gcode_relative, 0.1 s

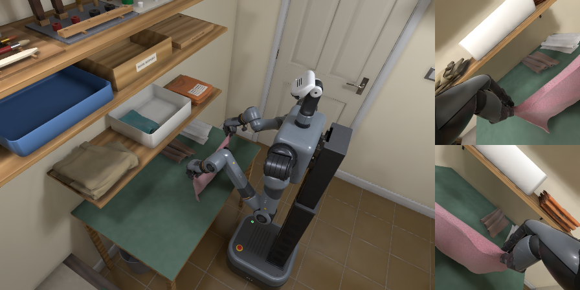R 428 -110 269, 5 -1 -100, 100 4 5, 0, tips 17 36 123, 24 52 125, 6 54 126, -13 48 121. L 432 251 275, 6 -1 -100, -99 11 -6, 0, tips 16 -40 124, 24 -56 126, 6 -58 124, -13 -49 121. Base. Camera -8 998 1365, 29 -64 -71, -88 -47 7

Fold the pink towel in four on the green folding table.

T1 G91 G1 X0.0 Y0.0 Z0.0 A0.0 B0.0 C0.0 S0.0
T2 G91 G1 X0.0 Y0.0 Z0.0 A0.0 B0.0 C0.0 S0.0
